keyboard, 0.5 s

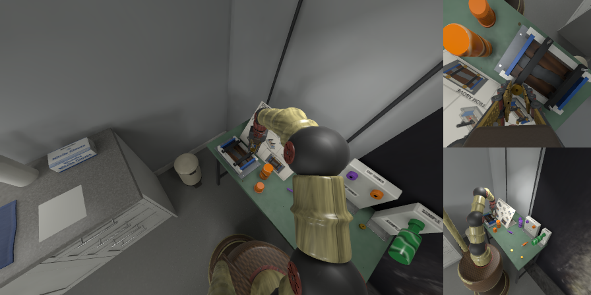R 194 770 497, 0 100 0, -96 0 27, 25. Base. Camera 877, 0 84 55, 100 0 0

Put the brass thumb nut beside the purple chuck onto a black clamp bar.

> f8 x25
